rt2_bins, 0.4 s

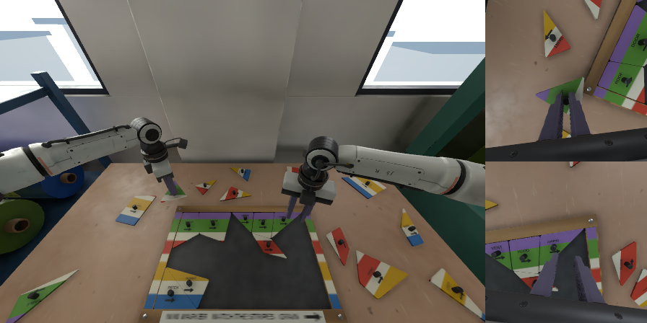R 429 -173 77, -2 1 -100, -30 -95 0, 31. L 539 266 71, 0 0 -100, -87 -50 0, 12. Base. Head 0 42. Camera 154 1 564, 74 0 -67, 0 -100 0

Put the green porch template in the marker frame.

0 89 73 130 132 143 131 192 94 65 133 128 128 128 255 128 128 128 128 128
